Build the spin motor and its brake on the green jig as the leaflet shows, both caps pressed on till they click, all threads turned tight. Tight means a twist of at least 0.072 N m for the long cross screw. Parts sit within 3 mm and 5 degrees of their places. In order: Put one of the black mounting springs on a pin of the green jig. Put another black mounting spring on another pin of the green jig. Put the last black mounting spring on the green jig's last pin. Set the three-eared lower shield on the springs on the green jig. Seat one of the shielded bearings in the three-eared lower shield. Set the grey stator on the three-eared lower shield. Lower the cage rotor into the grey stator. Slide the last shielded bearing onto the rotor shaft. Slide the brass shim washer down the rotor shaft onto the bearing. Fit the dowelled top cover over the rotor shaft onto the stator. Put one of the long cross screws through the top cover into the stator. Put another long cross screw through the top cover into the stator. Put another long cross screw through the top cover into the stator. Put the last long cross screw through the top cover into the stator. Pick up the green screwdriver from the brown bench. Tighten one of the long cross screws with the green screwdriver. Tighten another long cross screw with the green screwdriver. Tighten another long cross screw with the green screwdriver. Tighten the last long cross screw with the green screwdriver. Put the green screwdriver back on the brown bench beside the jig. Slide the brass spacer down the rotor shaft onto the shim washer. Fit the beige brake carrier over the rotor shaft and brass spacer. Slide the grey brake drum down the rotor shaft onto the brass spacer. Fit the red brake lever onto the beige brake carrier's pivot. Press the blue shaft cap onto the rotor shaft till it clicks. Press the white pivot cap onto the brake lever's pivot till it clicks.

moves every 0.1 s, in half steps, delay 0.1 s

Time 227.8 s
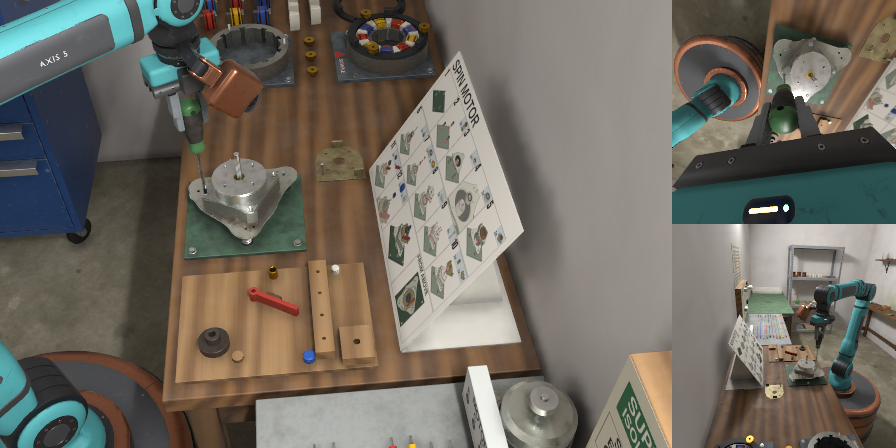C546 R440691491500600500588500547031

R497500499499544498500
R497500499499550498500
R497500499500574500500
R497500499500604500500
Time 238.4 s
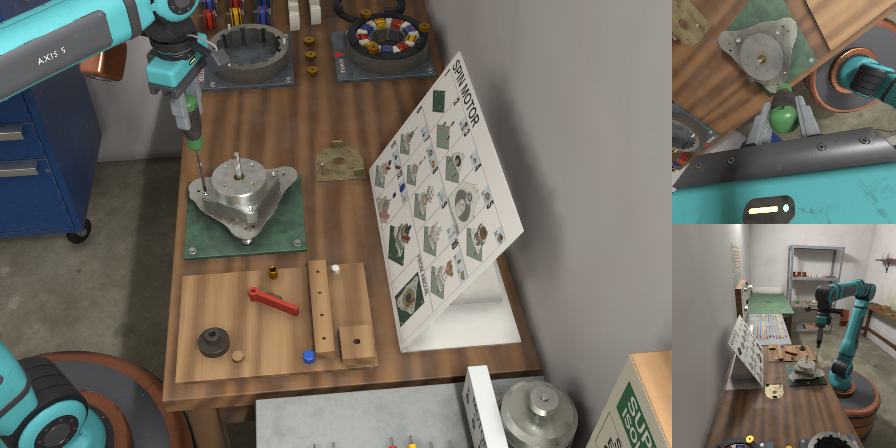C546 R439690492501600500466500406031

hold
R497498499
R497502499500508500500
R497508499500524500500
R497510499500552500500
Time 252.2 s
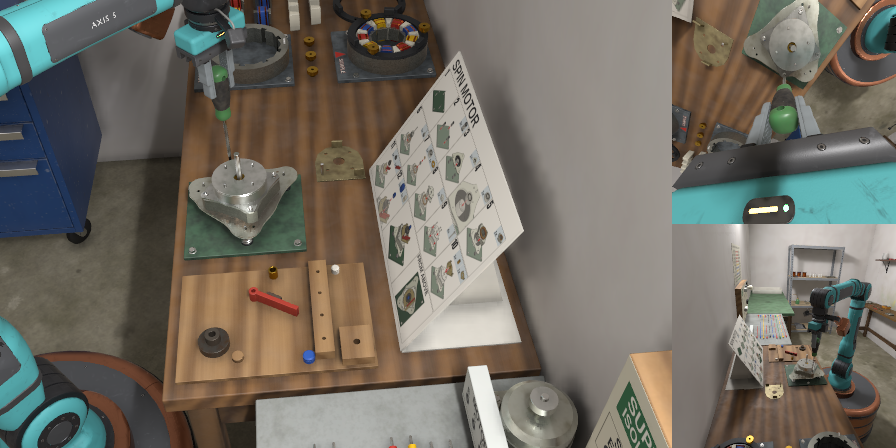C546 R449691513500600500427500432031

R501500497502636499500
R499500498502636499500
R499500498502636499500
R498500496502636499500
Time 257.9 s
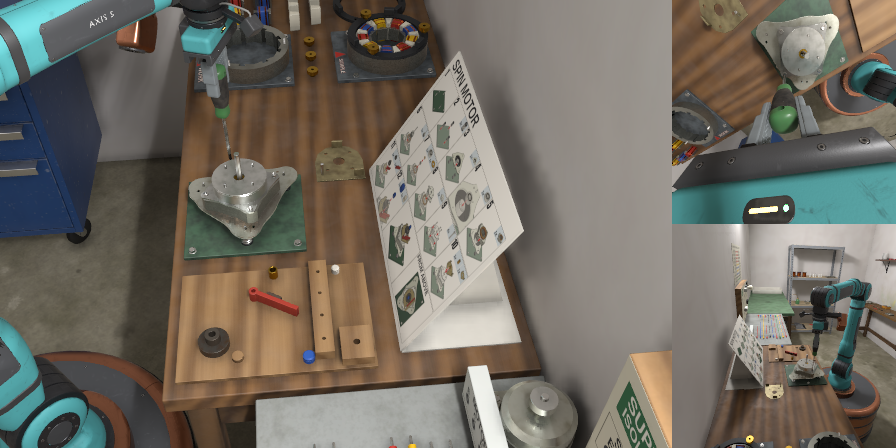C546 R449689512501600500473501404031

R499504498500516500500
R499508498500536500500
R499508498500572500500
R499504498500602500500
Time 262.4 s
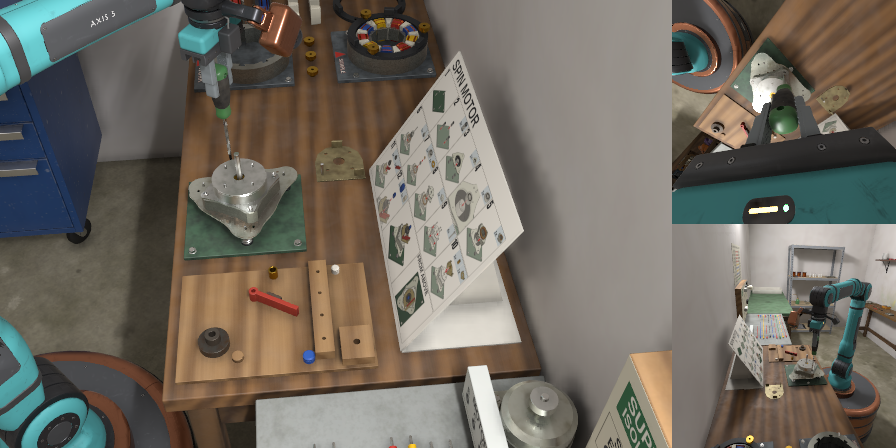C546 R449689512500600500536500593031

R498498501502364499500
R500498500500364500500
R498498501500364500500
R498498501500364500500
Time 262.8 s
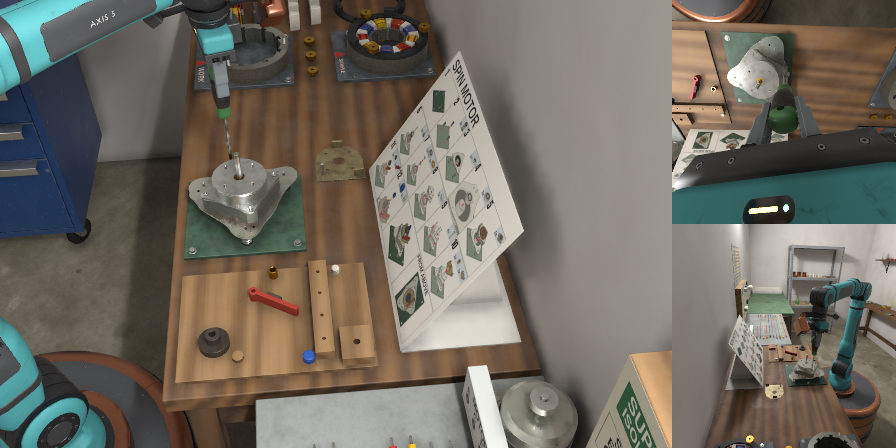C546 R449689512501600500458500591031

R498496501500364500500
R497496499500364500500
R497498499500364500500
R496498500500364500500
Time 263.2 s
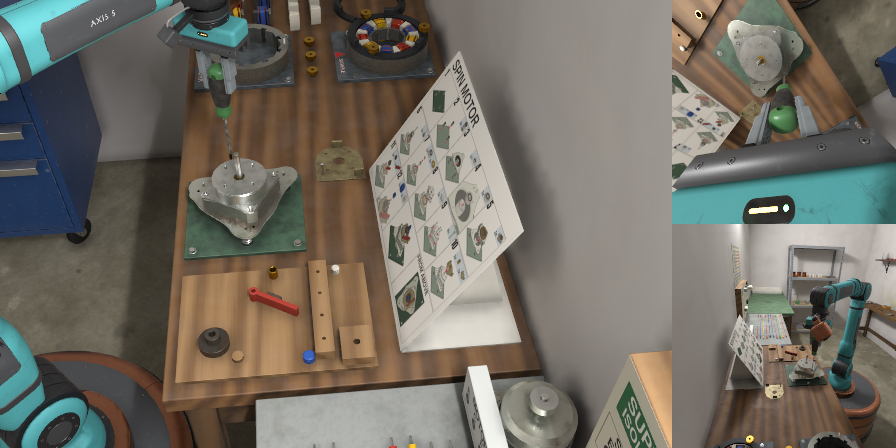C546 R449689512501600500405501532031

R496498500500364500500
R496498500500364500500
R497498497498364501500
R497498497497364499500
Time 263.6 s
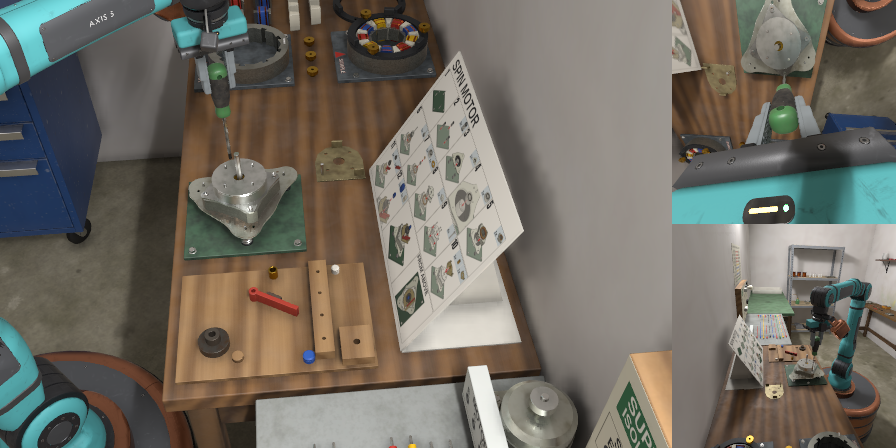C546 R449689513501600501412501453031

R497498497497372499500
R497498497500410500500
R499498498500452500500
hold
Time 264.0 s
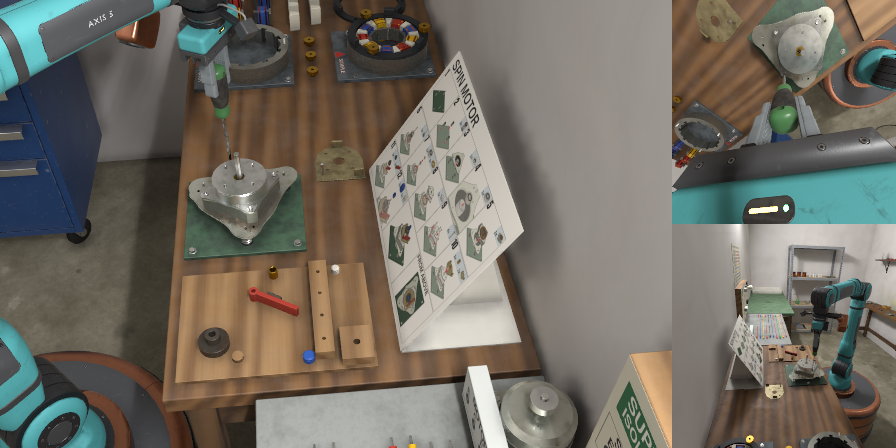C546 R448689512501600501466501406031

hold
hold
hold
R497504499500516500500
R497508499500536500500
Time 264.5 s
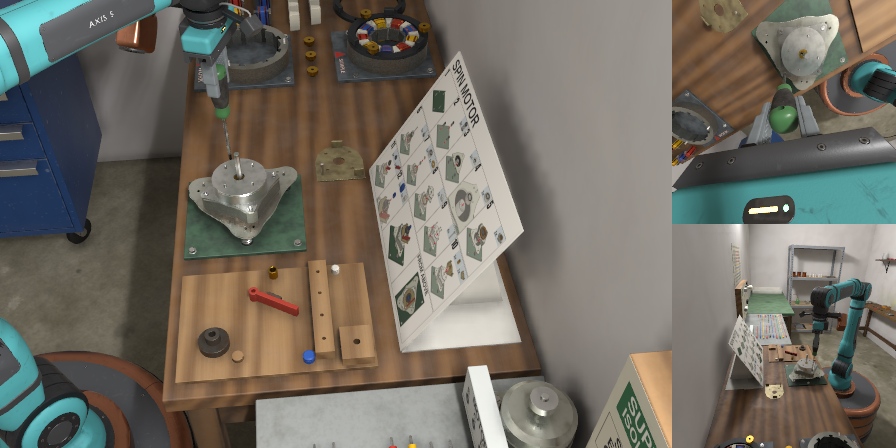C546 R449690512501600500473501404031

R497508499500572500500
R499504498500602500500
R499500498503624501500
R501500497503632501500
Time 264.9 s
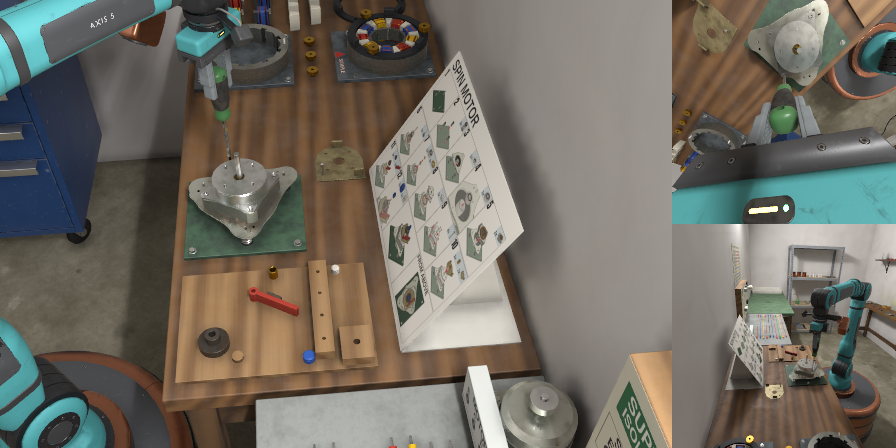C546 R449691513501600500441500419031

R501500497503636501500
R501500497503636501500
R499500498503636501500
R499500498502636499500
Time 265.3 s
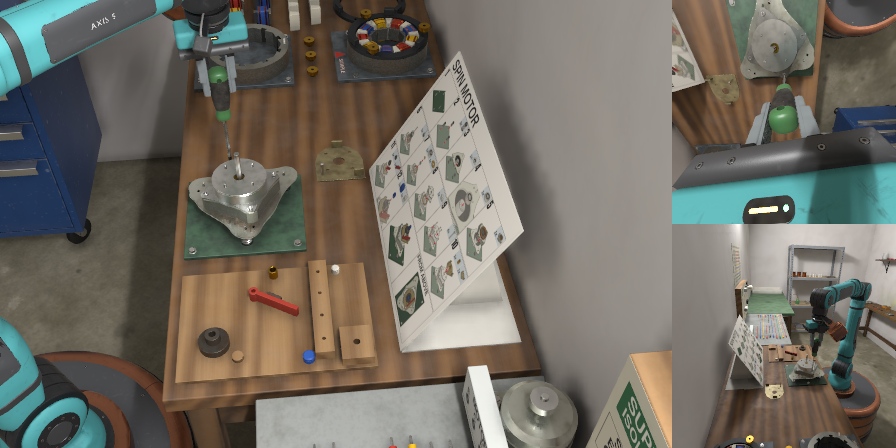C546 R449691512500600500401500486031

R499500498500636500500
R498500496502636499500
R498500496502636499500
R498500496502636499500
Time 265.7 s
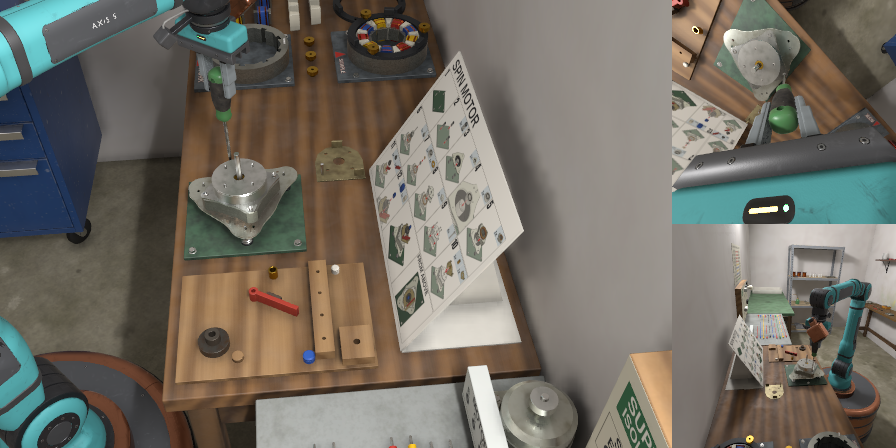C546 R449691512500600500421500562031

R498500496500636500500
R498500496500636500500
R497500497500636500500
R497500497500636500500
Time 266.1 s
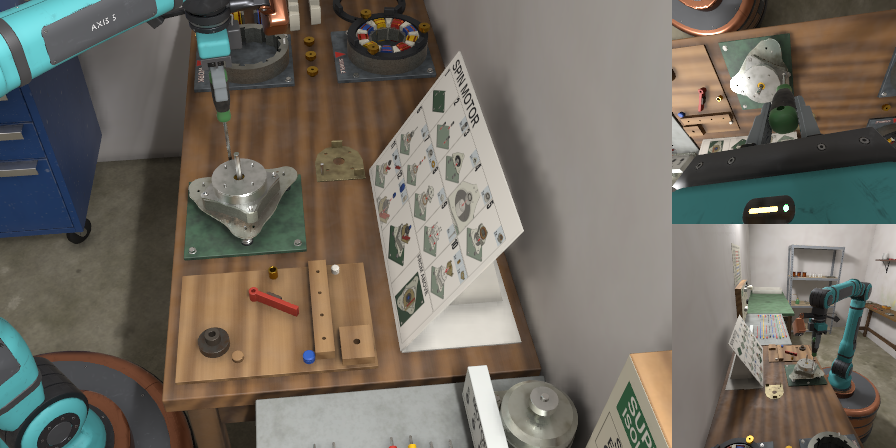C546 R449691512500600500490500600031

R497500497500636500500
R497500497500636500500
R497500497500636500500
R497500499500636500500
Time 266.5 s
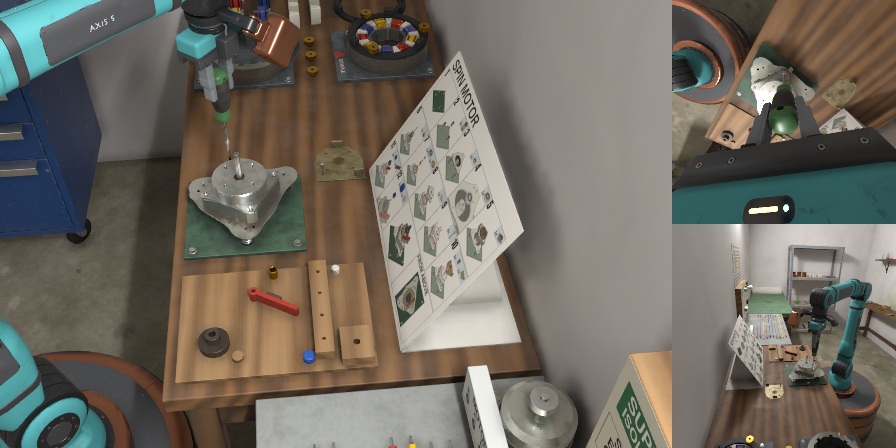C546 R449691511500600501565499576031

R496500500500636500500
R496500500500636500500
R497500499500636500500
R497500499501628502500
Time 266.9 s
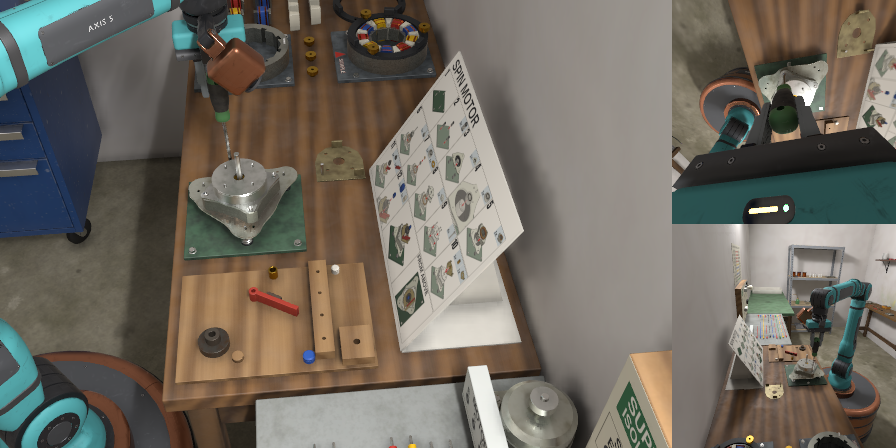C546 R448691511501600501600499505031

R497500499501592502500
hold
hold
hold
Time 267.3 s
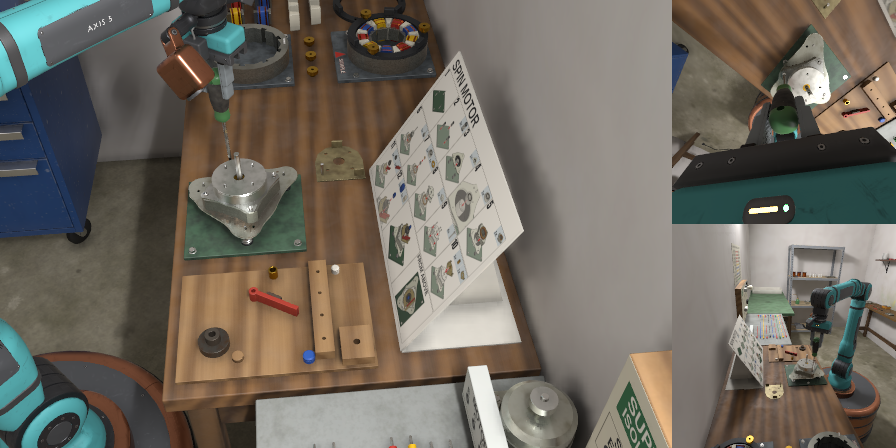C546 R448691512501600501586500449031

hold
hold
R499490498498484501500
R499482498498464501500
R499482498500428500500
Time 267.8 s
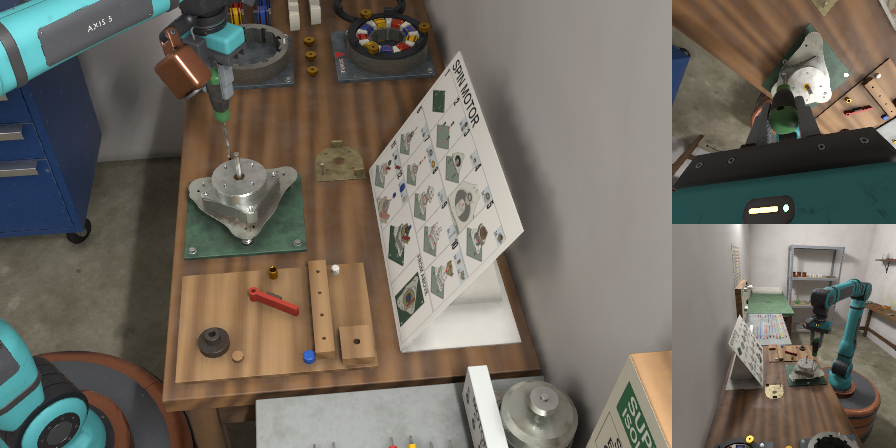C546 R448691512501600501586500449031

R499488498500396500500
R501494497499374498500
R501496497499368498500
R501498497499366498500
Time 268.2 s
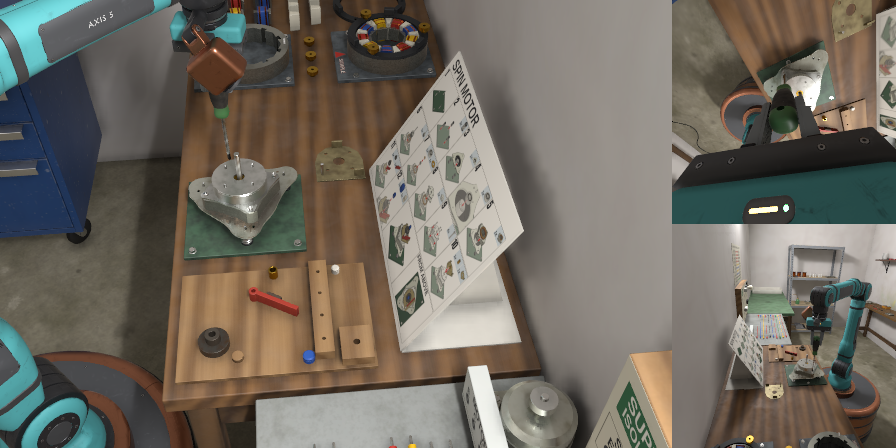C546 R448689512500600500600500499031

R501498497501364497500
R501498497502364499500
R499498498500364500500
R500498500500364500500
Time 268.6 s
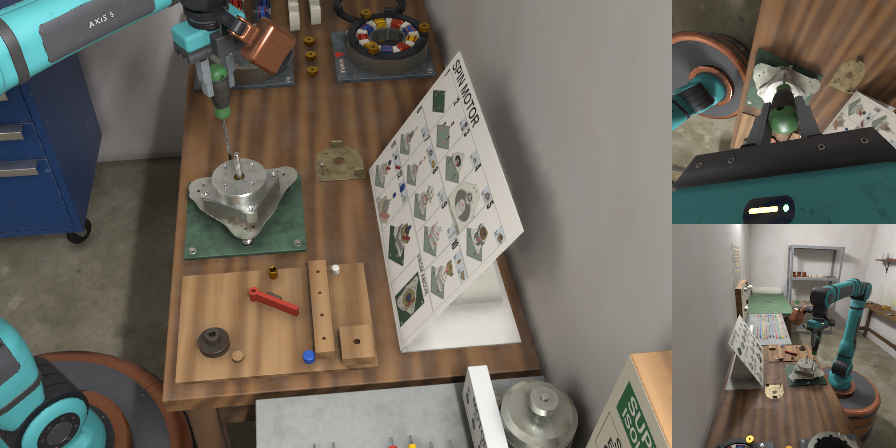C546 R449689511500600500570500571031

R500498500499364498500
R500498500502364499500
R500498500502364499500
R500498500500364500500
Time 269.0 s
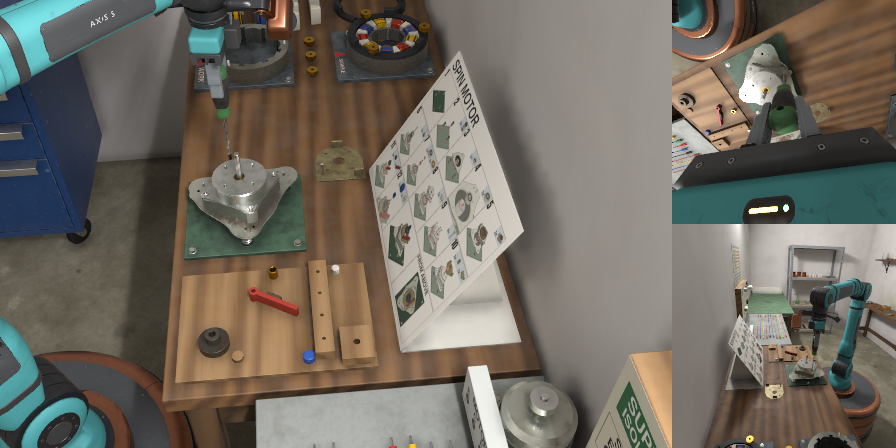C546 R449689512501600500497500600031

R498498501500364500500
R498498501500364500500
R498496501500364500500
R498498501500364500500
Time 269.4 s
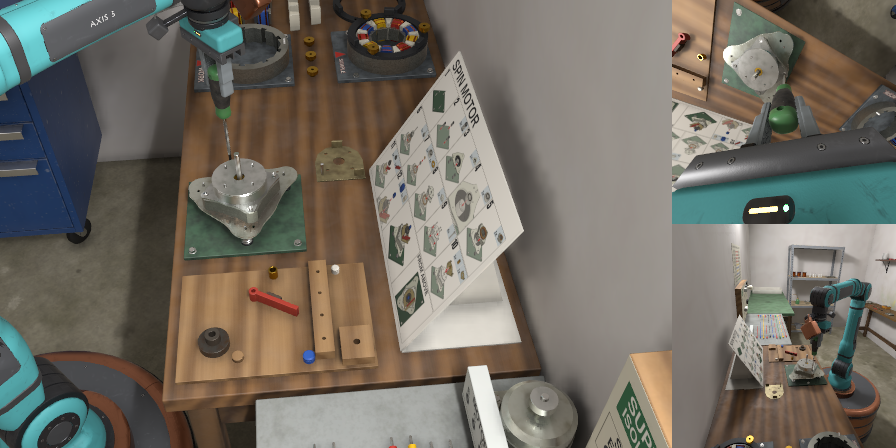C546 R449689512501600500426500567031

R496498502500364500500
R496498500500364500500
R496498500500364500500
R497498497500364500500
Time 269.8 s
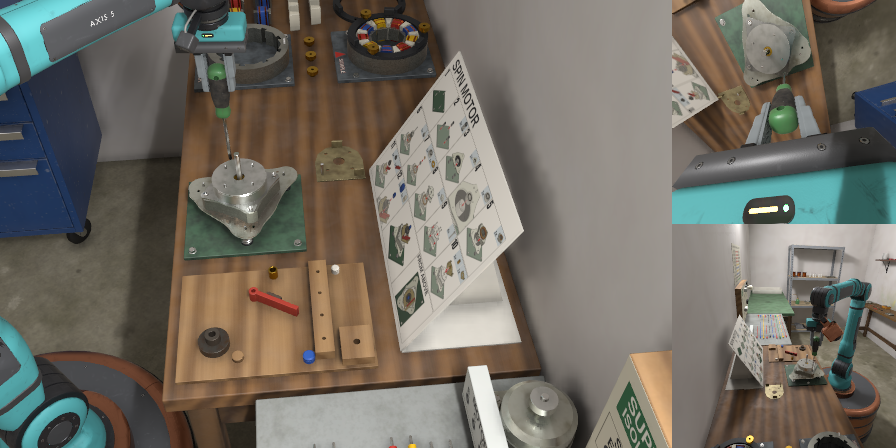C546 R449690513501600500400501492031

R497498497498364501500
R497498497497364499500
R497498497497372499500
R497498497500408500500
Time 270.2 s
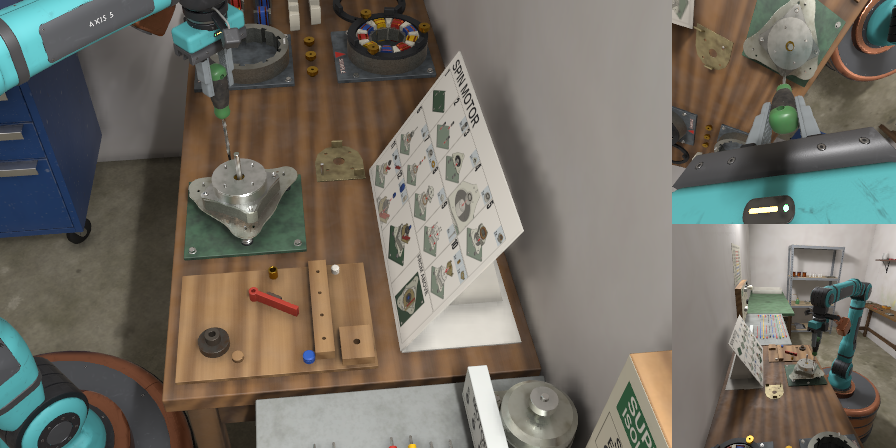C546 R449690512501600501437501422031

hold
R499498498500484500500
hold
hold
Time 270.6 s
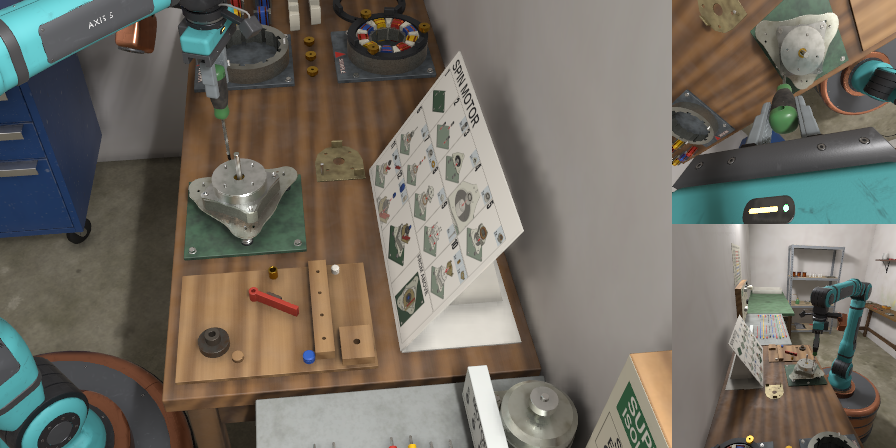C546 R448690512500600501472501404031

hold
R499502498500516500500
R500508500500536500500
R500508500500572500500
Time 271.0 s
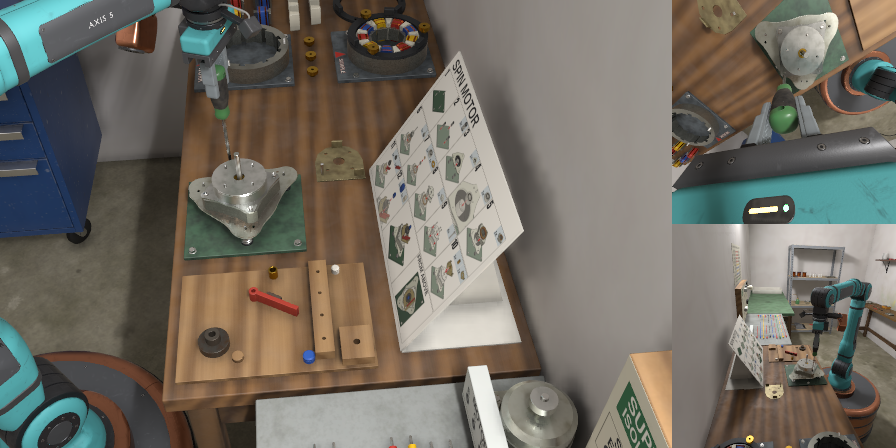C546 R448690512501600500468501405031

R500504500500602500500
R502500499503624501500
R501498497503632501500
R501498497503636501500
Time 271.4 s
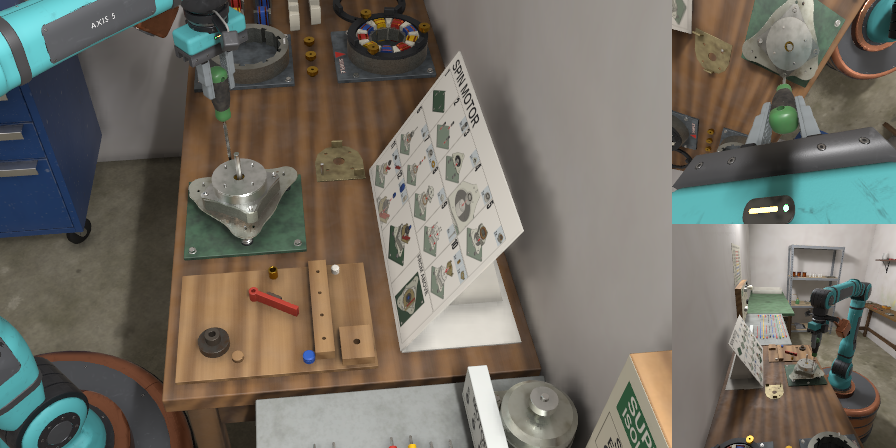C546 R449691513500600500420500440031

R499498498502636499500
R499498498502636499500
R499498498502636499500
R500498496502636499500
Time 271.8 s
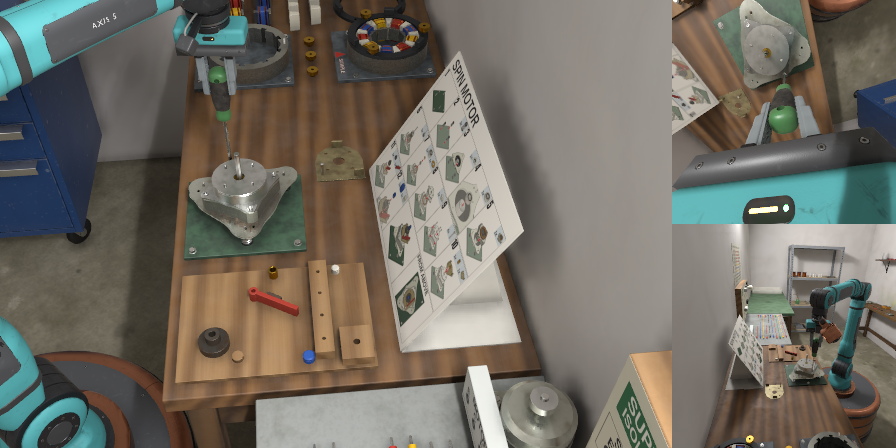C546 R449691512500600500401500516031

R500498496502636499500
R498498496502636499500
R498498496502636499500
R498498496502636499500
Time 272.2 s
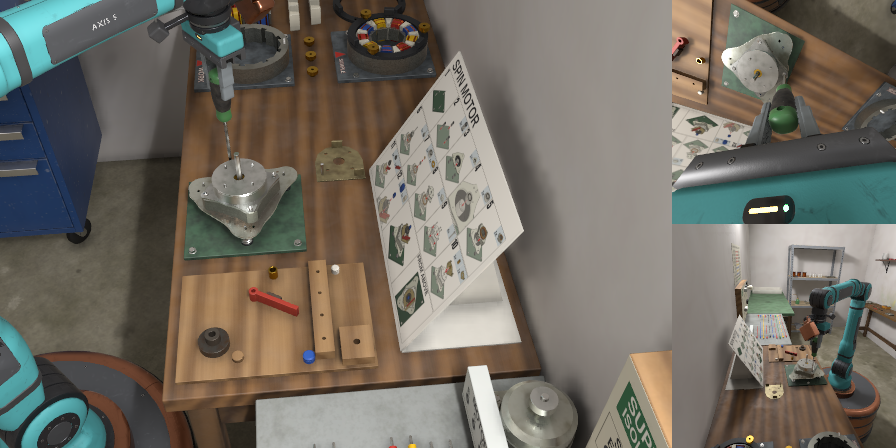C546 R449691512500600500443500582031

R498498496500636500500
R497498497500636500500
R497498497500636500500
R497498497500636500500
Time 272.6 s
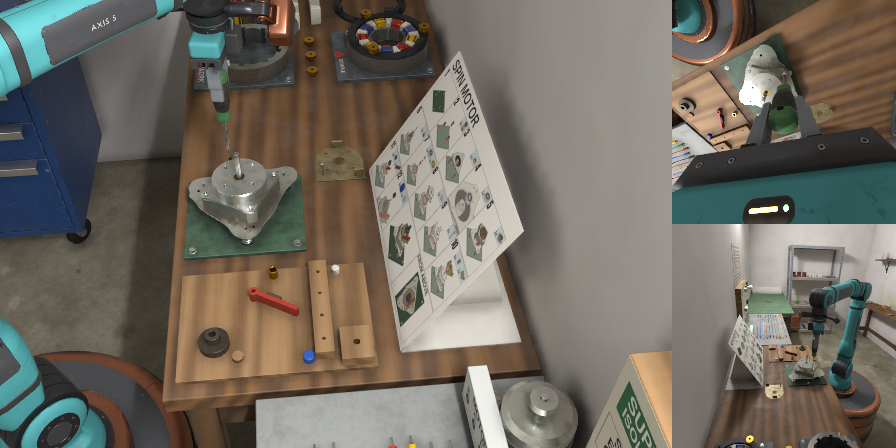C546 R449691512500600500520500598031

R497498499500636500500
R497498499500636500500
R497498499500636500500
R496498500500636500500
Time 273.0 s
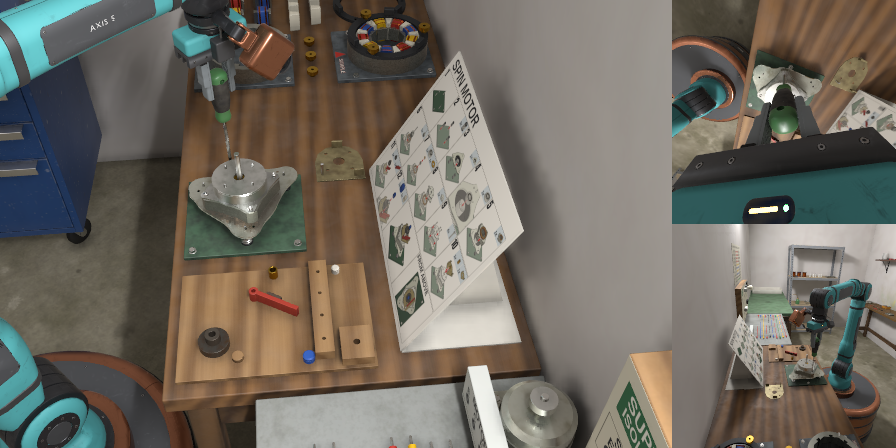C546 R449691511500600500585500553031

R496498500500636500500
R496498500500636500500
R497498499500628500500
R497498499501592502500
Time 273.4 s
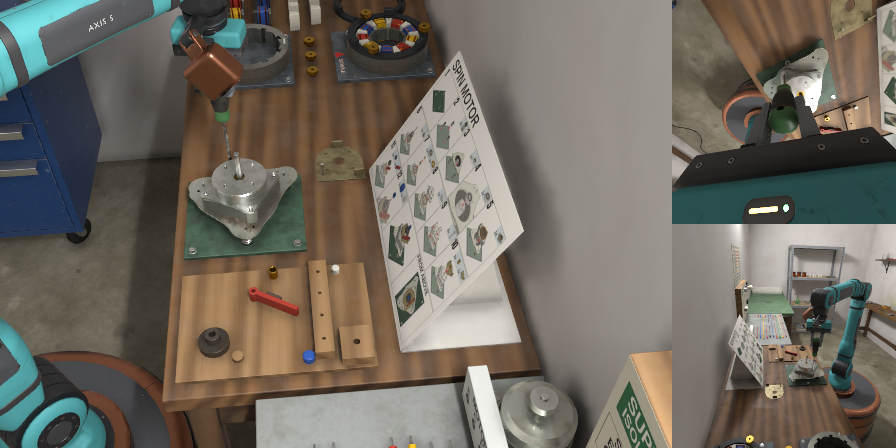C546 R448691512501600500597499475031

hold
R499498498500516500500
hold
hold
